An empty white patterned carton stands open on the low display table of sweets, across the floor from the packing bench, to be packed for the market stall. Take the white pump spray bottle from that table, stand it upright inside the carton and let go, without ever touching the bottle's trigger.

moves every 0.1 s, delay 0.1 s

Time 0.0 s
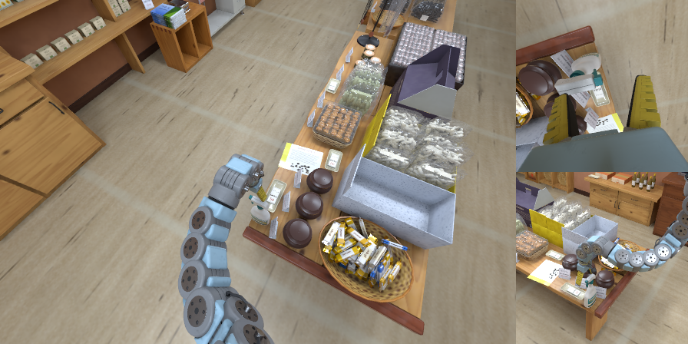C561 R493707338500600500412500547092e469639287

hold
R500494499501500500500
R499484498502500501500e495498498
R496474498505499504500e492493495
R495465497509499506500e488485491
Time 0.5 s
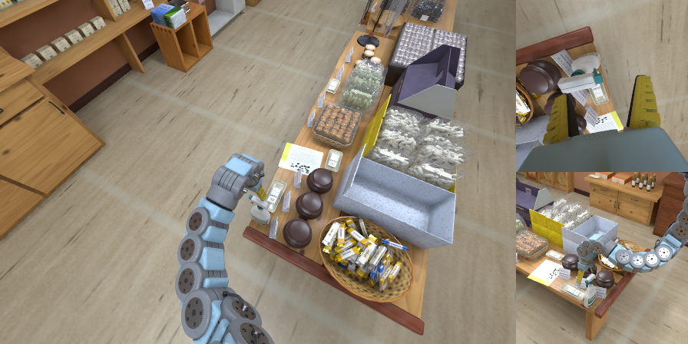C561 R493702338498600503411497546092e467638286

R493466496511499507500e488486488
R492472495512499508500e492495485
R492479495513499508500e494498484
R492485495512499508500e496500483
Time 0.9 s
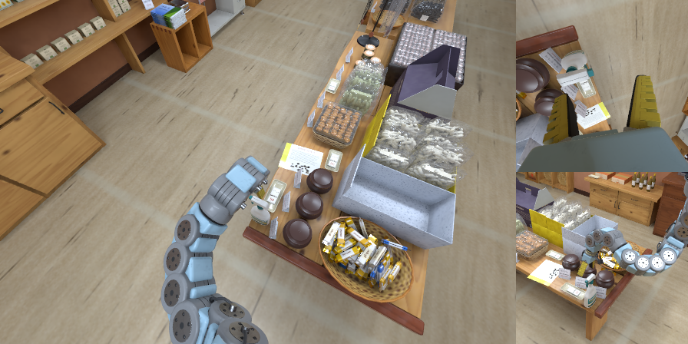C561 R490687336486597522412478543092e462634280

R493489495511499507500e500506485
R495492496509499506500e501506487
R496495498506499504500
hold
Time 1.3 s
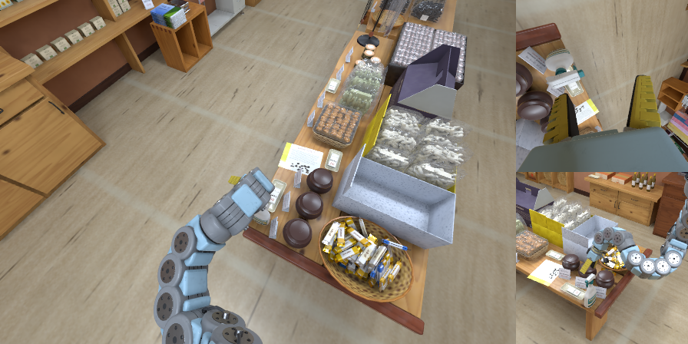C561 R488683333476590536415463537092e462635273

hold
hold
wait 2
R500500501500501500500
R498500503501501501500e501504499
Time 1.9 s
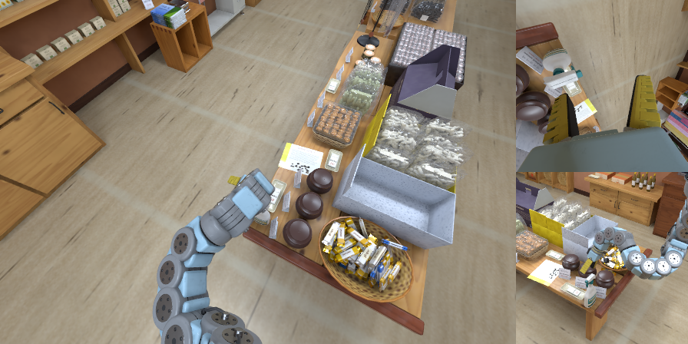C561 R487683333475590537415462536092e461635273

R497500505501502501500e501506498
R496500507501503501500e501507498
R494500509501504501500e501509497
R493501509502504502500e502511497
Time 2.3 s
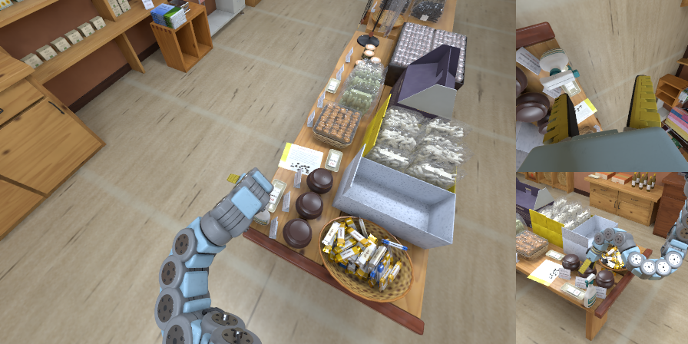C561 R486683336475589539417460538092e462637272

R491501510502505503500e502512496
R489502510501506504500e503513496
R486502511502506504500e505516495
R484503510502506505500e506518494
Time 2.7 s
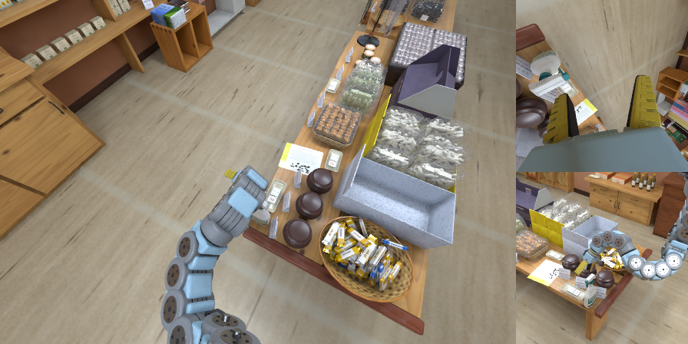C561 R482683340475587542421456544092e463642271

R481504509501506507500e507518494
R479504509501505508500e509518494
R477504507500505509500e511518494
R476504505500504510500e514518494
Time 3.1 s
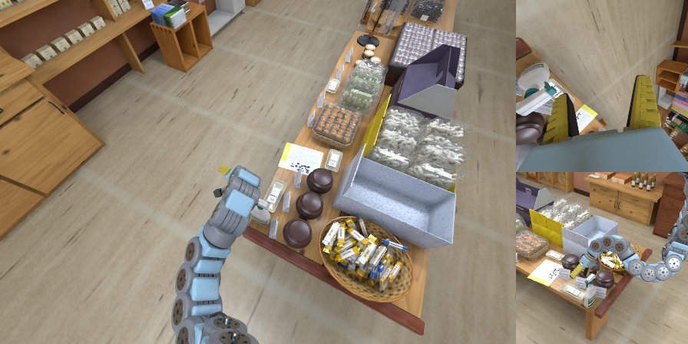C561 R474685345471584545430449550092e466650269

R474504503499504511500e515517494
R474504500498503511500e516516495
R474504498497502512500e518515495
R476503495496502513500e520514496
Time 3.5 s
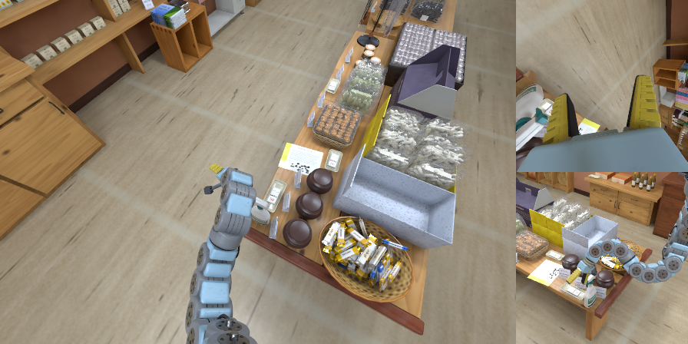C561 R462687346461581545442441556092e472657267

R477502492494502513500e522513496
R478503489493502513500e523512497
R480503487492502514500e523510496
R482503484490502514500e524509497
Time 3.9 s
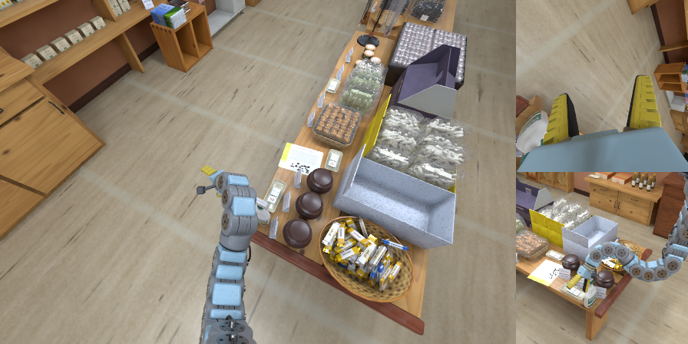C561 R452689342448576539455437564092e481663265

R485502481488502513500e524507497
R487502479486502513500e524506497
R490501479485503513500e525505497
R492499479485503512500e524504497
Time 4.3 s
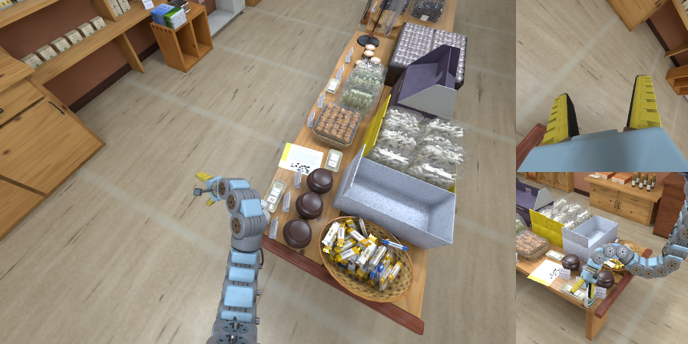C561 R445691334435571528470443576092e491666263

R494497479485503511500e523502497
R496495479485503510500e523500498
R499495480485503509500e522500497
R500495481485503509500e520500497
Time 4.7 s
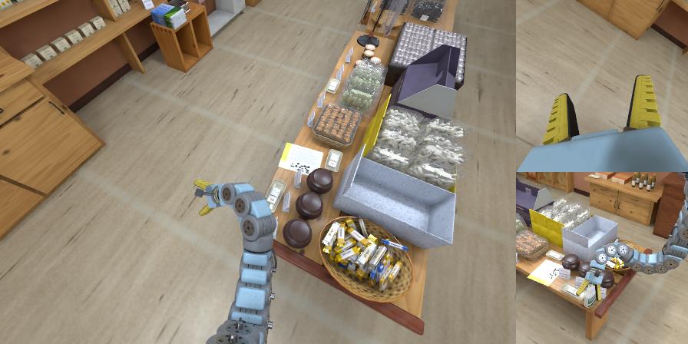C561 R442690324425565516483458589092e502667262

R501494483485503508500e518499497
R502493485486503507500e517498498
R502493486487503506500e516497498
R502493488488502506500e513497498
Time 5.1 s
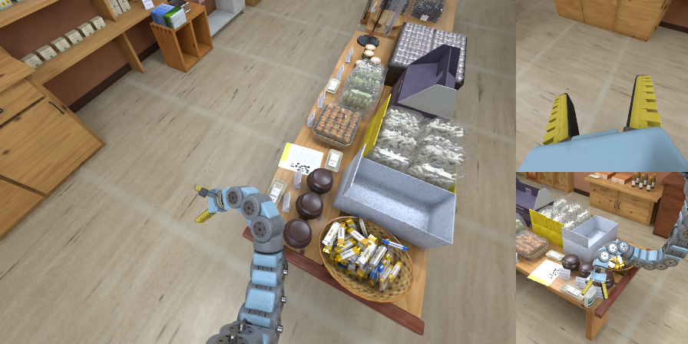C561 R443687317419558507492478597092e510667260

R503493490490502505500e511497499
R503494492491502504500e510498499
R502495493493502503500e508498499
R501495496495501502500e506498500
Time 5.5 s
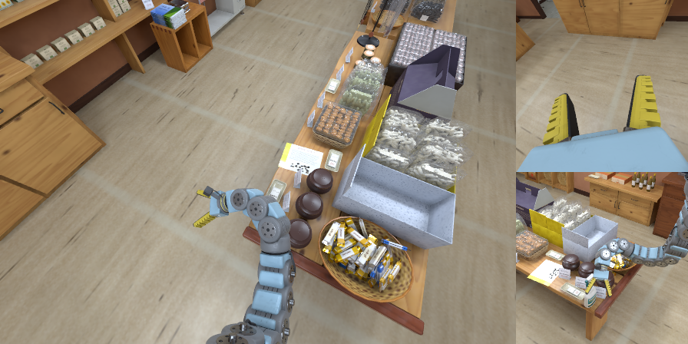C561 R444684312415552501497494600092e515666259

R501497497496500502500e504499501
R501498499498500501500
hold
R500500500
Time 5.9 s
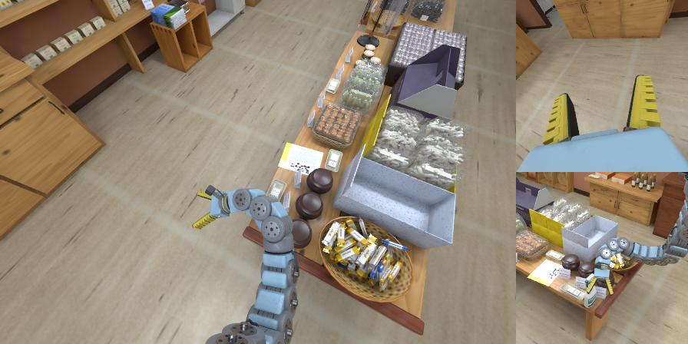C561 R444683311413550499498500600092e517665259

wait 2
B500500499
B502500491
B504500478
B507500464
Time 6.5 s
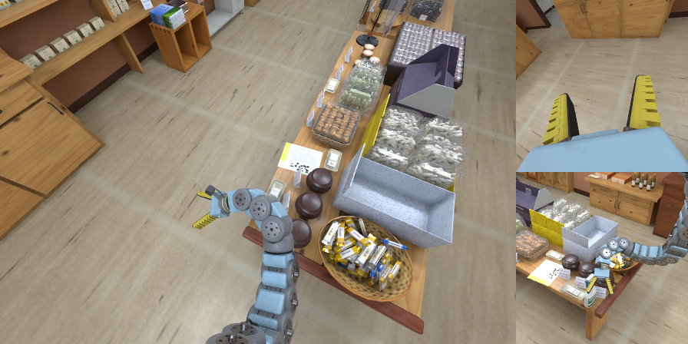C561 R444683310413550499498500600092e517665259

B510500451
B512501440
B514502433
B514502430
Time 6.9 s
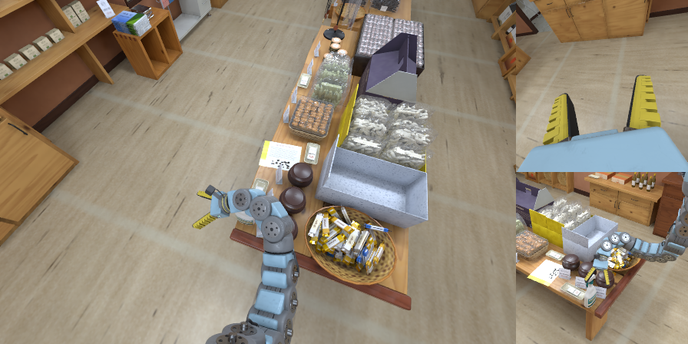C561 R444683311413550499498500600092e517665259

B514503429
B513504431
B512504437
B511504446
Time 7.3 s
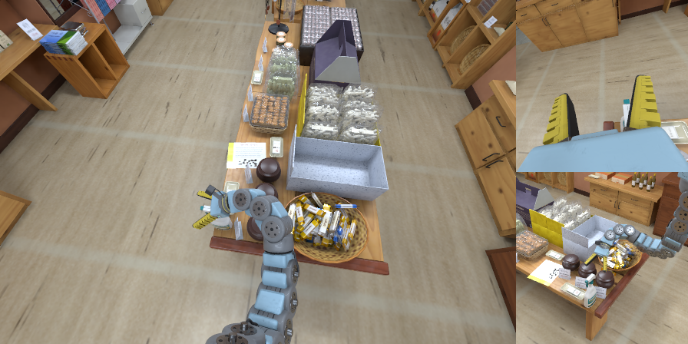C561 R444683311413550499498500600092e517665259

B508503457
B503501469
B500500483
hold
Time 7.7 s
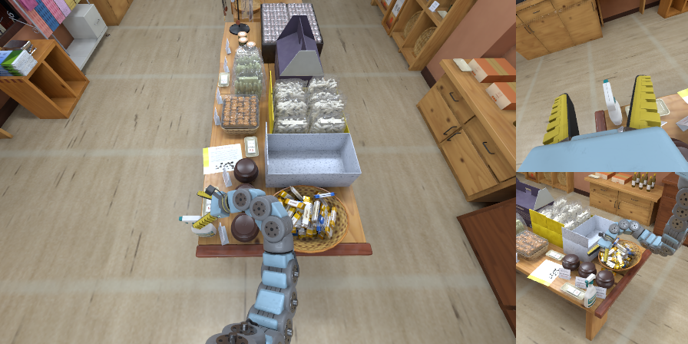C561 R444683311413550498498500600092e517665259

hold
hold
hold
hold
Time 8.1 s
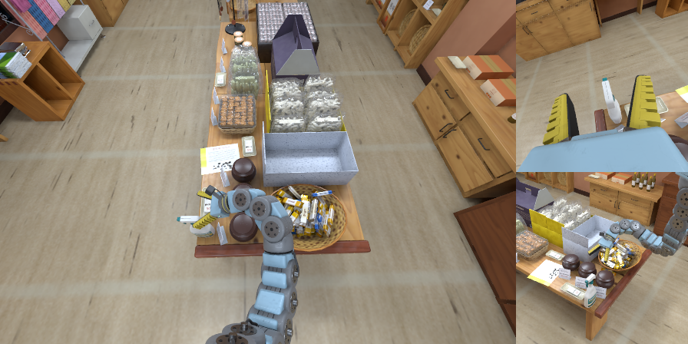C561 R444683311413550499498500600092e517665259

R500502500
R500509500e500509500
R500517500e500518500
R500523499e500522500
R500525500e499522499
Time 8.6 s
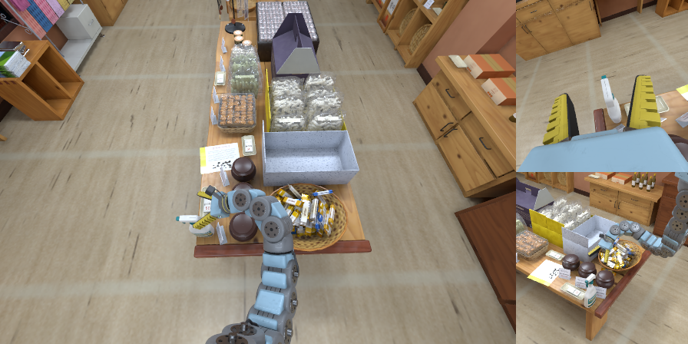C561 R444683310413550499498500600092e517665259

R500522500e499521499
R500518500e500519500
R500514500e501517501
Re501509502
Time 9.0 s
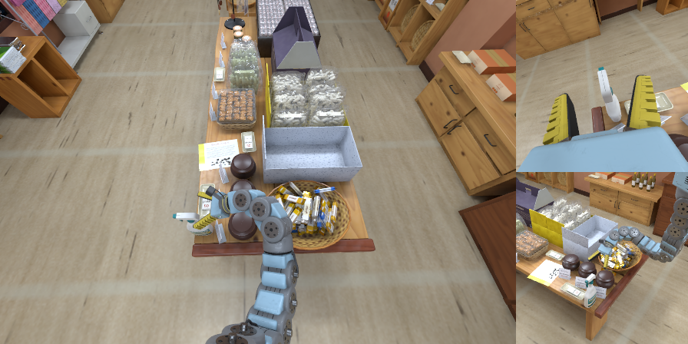C561 R444684310413550499498500600092e517666259

hold
hold
hold
hold
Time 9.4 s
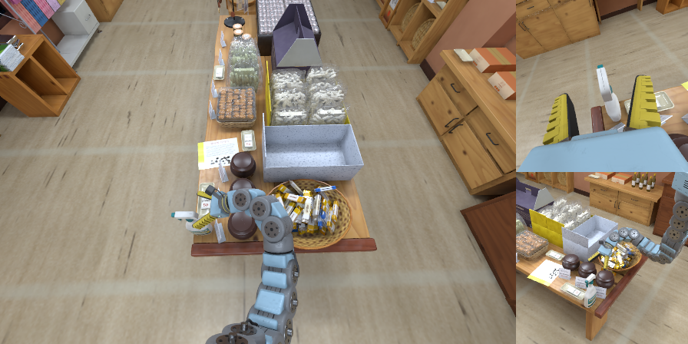C561 R444683310413550498498500600092e517665259

R494509500500500500493
R487519499500499500482
R477527498
R472532499500499500481
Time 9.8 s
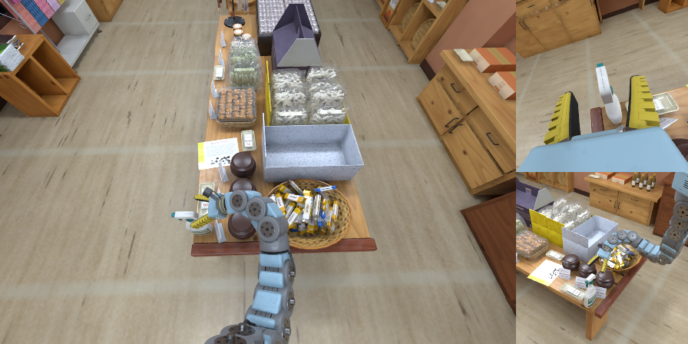C561 R440688310413550497497500600076e515667259

R474527498
R481519498500500499488
R489512499
R493507499
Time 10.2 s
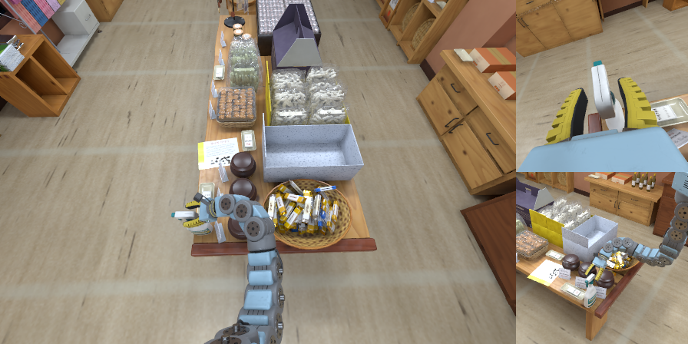C561 R430699310413550496495500600054e507672259

R497504500
hold
hold
R500500499500500500460
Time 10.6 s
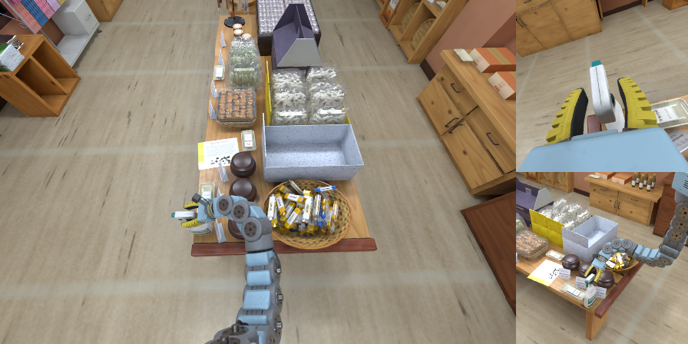C561 R429700310414550496496500600054e505672259

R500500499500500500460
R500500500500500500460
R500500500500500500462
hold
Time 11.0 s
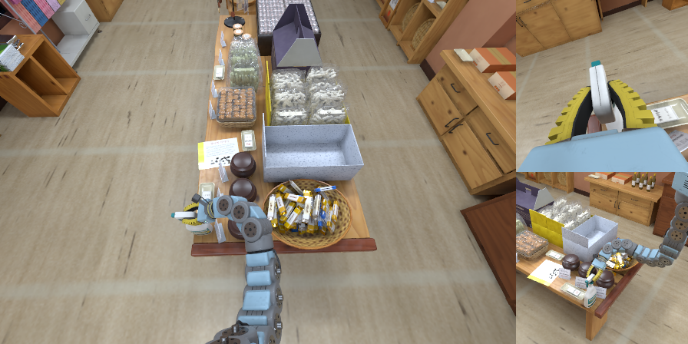C561 R429700310414550496496500600022e505672259

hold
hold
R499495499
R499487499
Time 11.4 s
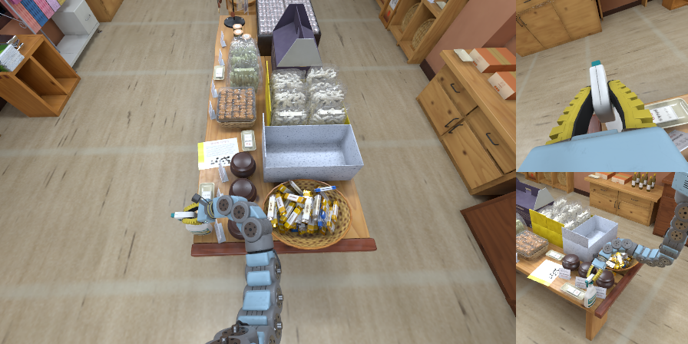C561 R429700310414550496496500600020e505672259

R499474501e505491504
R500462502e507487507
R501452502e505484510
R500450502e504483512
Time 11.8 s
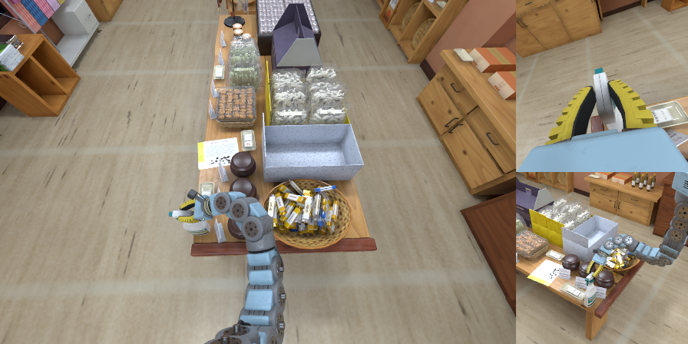C561 R429687309414551497496500600023e507669260

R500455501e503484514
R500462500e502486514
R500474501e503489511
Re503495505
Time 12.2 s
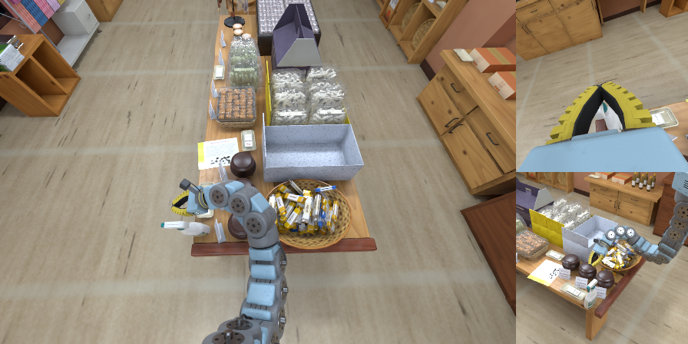C561 R429669309414551497496500600000e508662265

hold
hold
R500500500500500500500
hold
